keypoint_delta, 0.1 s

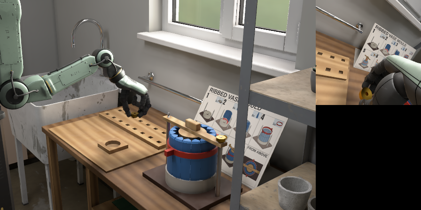R -89 603 1515, -1 100 -1, 98 2 20, 23, tips 20 33 148, 31 75 150, 8 75 150, -14 52 68. Camera 814, 0 35 94, 100 0 0

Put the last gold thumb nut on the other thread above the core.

R535478479519501500488500502t501515496i499493498m499493497r500499500
